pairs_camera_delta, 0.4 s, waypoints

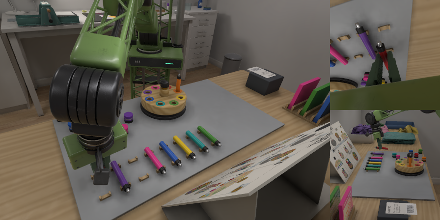R -155 143 476, -17 68 71, -82 30 -48, 14. Base. Camera 442, 6 -82 -57

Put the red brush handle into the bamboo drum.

position x=-1 y=-102 z=+85 rotation rx=-15.8 ry=+4.8 rz=-19.5 grip=-14
